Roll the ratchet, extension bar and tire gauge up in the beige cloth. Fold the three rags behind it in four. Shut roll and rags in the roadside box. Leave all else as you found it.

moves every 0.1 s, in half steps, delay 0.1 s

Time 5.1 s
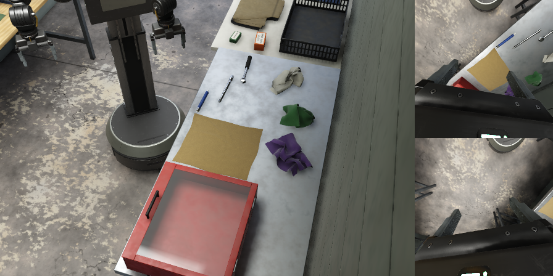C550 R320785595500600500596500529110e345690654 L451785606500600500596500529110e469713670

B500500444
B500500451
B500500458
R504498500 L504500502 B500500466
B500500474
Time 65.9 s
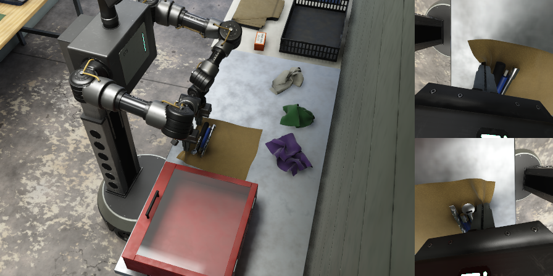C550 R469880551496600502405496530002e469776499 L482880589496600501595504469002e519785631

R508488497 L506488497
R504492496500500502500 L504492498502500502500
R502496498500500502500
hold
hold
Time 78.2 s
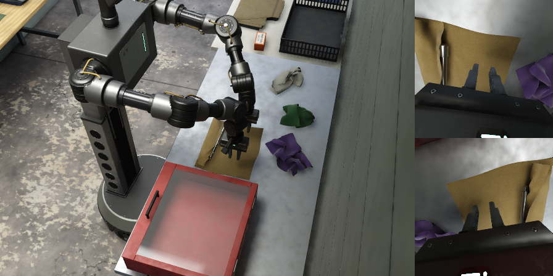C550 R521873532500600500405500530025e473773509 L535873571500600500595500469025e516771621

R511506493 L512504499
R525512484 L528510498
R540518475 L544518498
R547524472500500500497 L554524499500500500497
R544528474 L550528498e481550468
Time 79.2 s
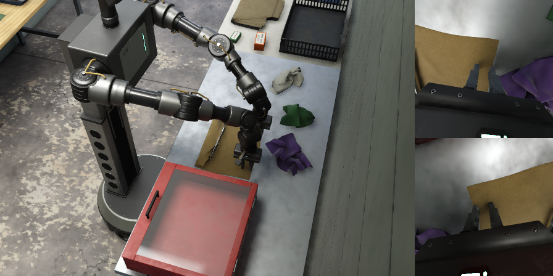C550 R535883525499600501405499530022e475788528 L549883570499600500595500469022e509786611

L502506498
R502502500
hold
hold
hold
hold
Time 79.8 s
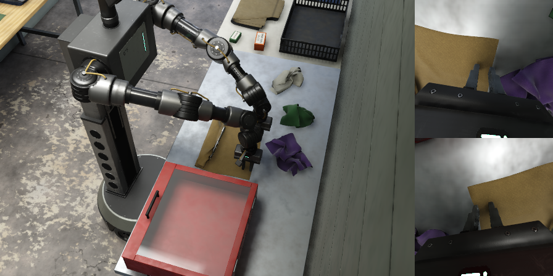C550 R535884525500600500405500530022e475790530 L550884570500600500595500469022e507788609

R500502500 L500502500
R500506500 L500504500
R498508500 L500508500
R500508500 L500508502
R500508500 L498508500
L500504500
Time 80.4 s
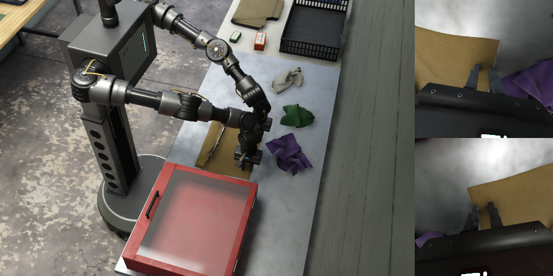C550 R535885525500600500405500530022e475792531 L550885570500600500595500469022e506789608

hold
R500504500
L500504500
hold
R500504500500500500494 L500504500500500500495
R498504502 L498504500
R496504502500500500490 L496504502500500500493
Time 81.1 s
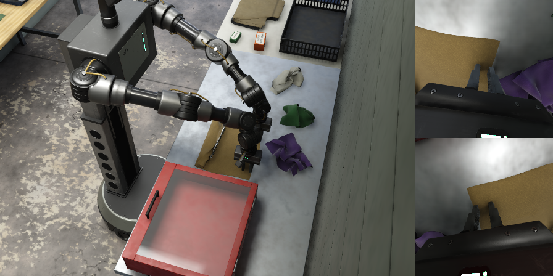C550 R535885525500600500405500530016e475792531 L550885570500600500595499469017e506790608

R494502501 L494504501
R492502501500500502496 L494504501500500502497
R494504501 L494504501
R494504501500500500495 L494504503500500500495
R494504503 L494504503
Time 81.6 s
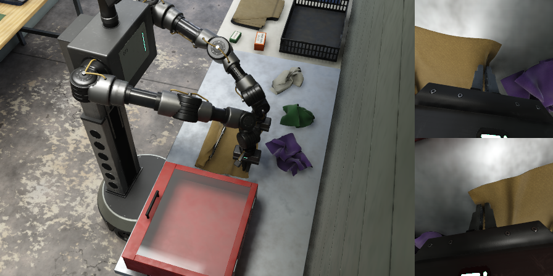C550 R534885525500600500405500530000e475791529 L548885570500600499595500469002e508789610

R494502501 L494504503
hold
R498504500
hold
hold
R498498500
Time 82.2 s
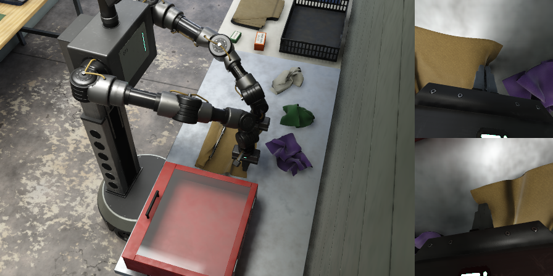C550 R533885525500600500405500530000e475789527 L548885571501600499595499469002e509787612

R498494500500500500509
R498492500
R498494502500500500517
R494496501
R490500503500500502509
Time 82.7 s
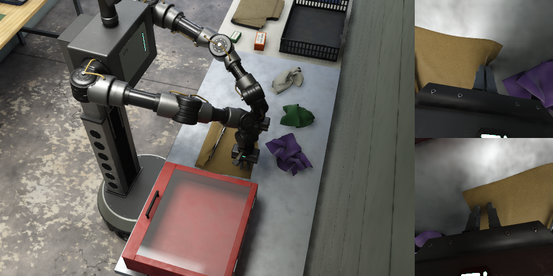C550 R532884526500600500405500530017e475788524 L548885571501600500595499469002e509787612

R490500503
R490500505502500500504
R492498503
R494500501500500500500
R496500502
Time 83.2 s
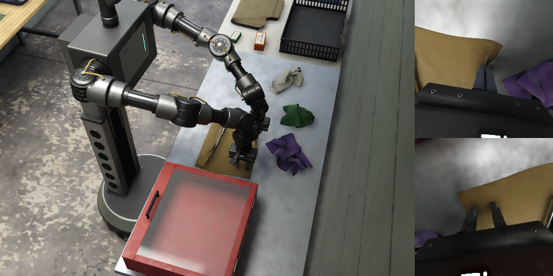C550 R530884527500600501405500530030e474786520 L548885571501600500595499469002e509787612

hold
hold
hold
R506500497
R512502495
R519502494
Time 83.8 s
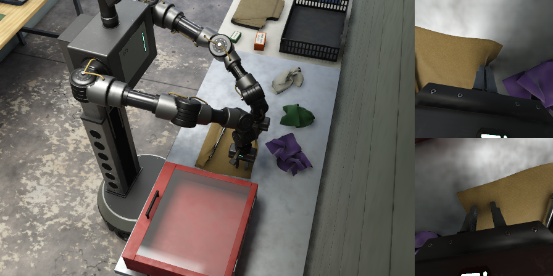C550 R530884526500600500405500530030e475786520 L548885571501600500595499469002e509787612

R523500494
R518502496
R508506499
R502508500
R500508500
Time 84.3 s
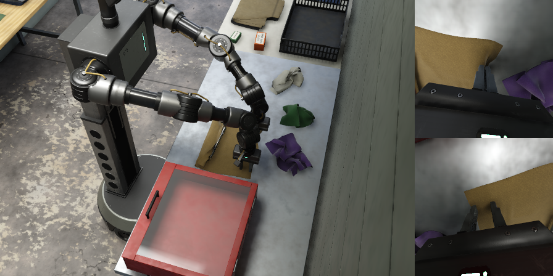C550 R534884525500600500405500530030e475790529 L548885571501600499595499469002e509787612

R500508500
R500506500
hold
hold
R498506502500500500494
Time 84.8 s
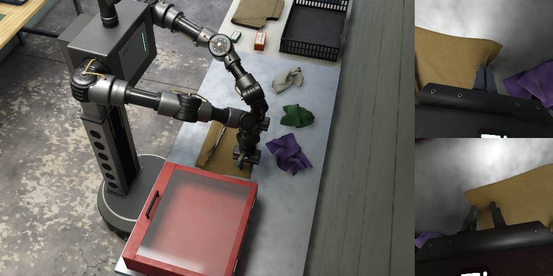C550 R534885525500600500405500530030e475791530 L548885571501600499595499469002e509788612

R496506502500500500490
R496506502500500502490
R494506501502500502490
R494506503502500500491 L500504500
R494506501500500500490
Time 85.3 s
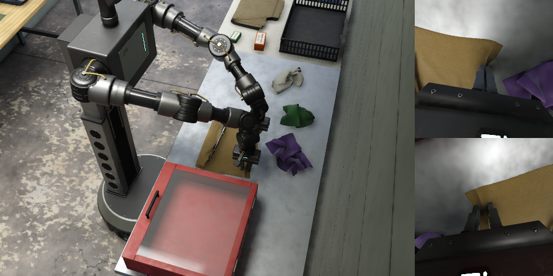C550 R533885525500600500405500530020e475791529 L548885571501600499595499469002e509788612

R494506501500500502491
R494506501500500502495
R494506501
R494506501
hold
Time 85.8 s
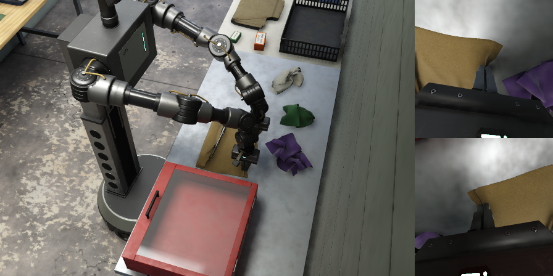C550 R532885526500600500405500530002e475790526 L548885571501600499595499469002e509788612

hold
hold
R496500500500500500500 L500498500
R496492500 L498492500
R498480498500500498500 L498480500500500498500
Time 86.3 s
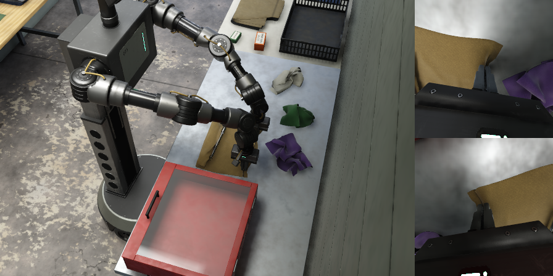C550 R532885526500600500405500530002e475789524 L548885571501600500595499469002e509787612

R496468502498500496500 L496470502498500496500
R492456503498500496500 L492458505498500496500
R486448505498500496500 L486450505498500496500
R484444505499500494500 L484444505498500496500
R481446506 L481444506498500496500
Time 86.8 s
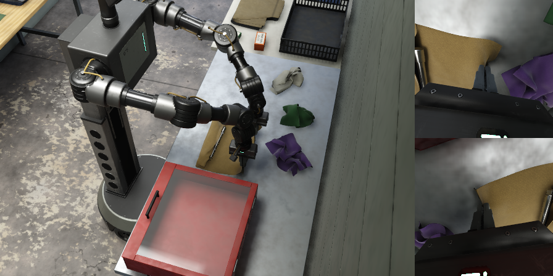C550 R530876526504600499405504530002e474780514 L546876571504600499595496469002e515779619

R475444508498500496500 L475444508499500494500
R469444511499500494500 L471444511497500494500
R463446513499500492500 L465446515497500494500
R457450514499500494500 L459450514499500494500
R451454514499500494500 L452456516499500494500
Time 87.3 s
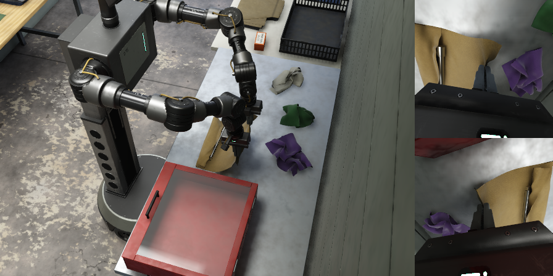C550 R523862529510599497405510530002e470768500 L539862574510599496595489470002e520767630

R448460516499500494500 L448460516499500494500e506466527
R444468517497500494500 L444468519499500494500e504466524
R442474521497500494500e486474479 L442474519499500494500
R438478523499500494500e489480485 L442478521499500492500
R440480521499500494500e491478489 L440480521497500492500
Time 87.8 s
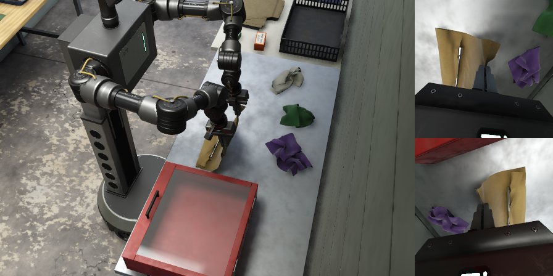C550 R509852533517598494406517530002e465761492 L525852578516598494594483470002e521759637

R438488521499500494500e496468502 L438486519497500494500e494470495
R436494520497500494500e501466510 L436494520499500494500e491468483
R436500522497500492500e505482514 L436502522499500494500e490484473
R438510521497500492500e509498517 L438510523499500492500e492496471
R440520521499500494500e515492531 L440520521497500492500e484490456
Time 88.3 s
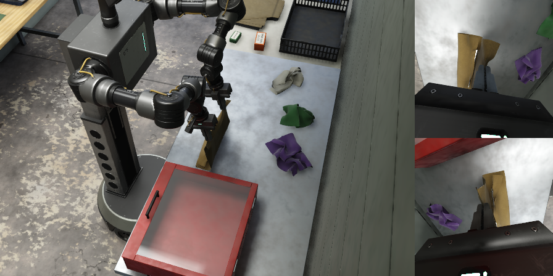C550 R493849539524597492408525530002e464754493 L509849584523597492592475471002e520753635

R442524519499500494500e520492544 L444524519499500492500e479492444
R446526517497500494500e522506544 L448526518499500494500e481506444
R454526516497498494500e523520540 L455526514499500494500
R463528513499498494500e521526540 L463528513499500494500
R467530511498500496500e520526544 L469530511499500494500e477516446
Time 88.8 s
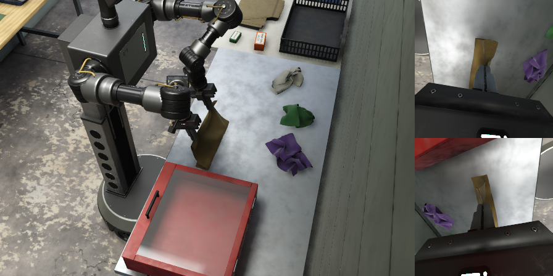C550 R478855544530595490410532529002e469755502 L495855589530595489590468471002e515754622

R471530509498500496500e522518550 L471530509499500494500e471508443
R475530510498500496500e519512556 L475528508499500494500e473514447
R481522506498500496500e514510545 L481522506e483518466
R488516505498500498500 L490518505e488518479
L496510502
